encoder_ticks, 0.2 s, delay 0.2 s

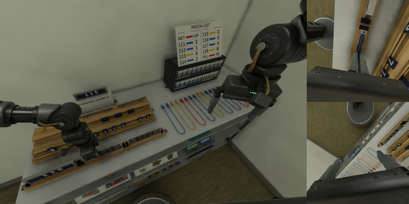R joints 142 43 -112 141 -70 35 -155, 349 -264 405, 0 0 -100, 30 95 0, 110. L joints 83 43 -114 123 -68 -20 98, 383 280 75, 0 0 -100, 94 34 0, 4. Torso joints 890. Camera 130 -5 706, 68 -4 -73, -6 -100 0
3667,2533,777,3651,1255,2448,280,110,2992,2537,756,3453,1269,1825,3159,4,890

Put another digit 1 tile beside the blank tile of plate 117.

3667,2533,777,3651,1255,2448,280,110,2992,2536,756,3453,1269,1826,3159,22,890
